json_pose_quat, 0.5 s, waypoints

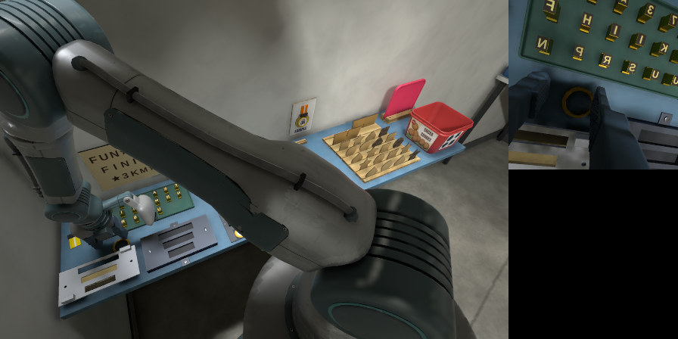R 583 198 36, 17 -17 -97, -31 -95 11, 53. Base. Camera 34 182 733, 51 -46 -73, -67 -74 0
{"arm": {"position": [0.583, 0.198, 0.036], "rotation": [0.070, 0.982, -0.150, 0.096], "gripper": 0.053}, "base": [0.000, 0.000, 0.000]}

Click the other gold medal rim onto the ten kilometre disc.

{"arm": {"position": [0.573, 0.188, 0.034], "rotation": [0.071, 0.977, -0.155, 0.130]}}
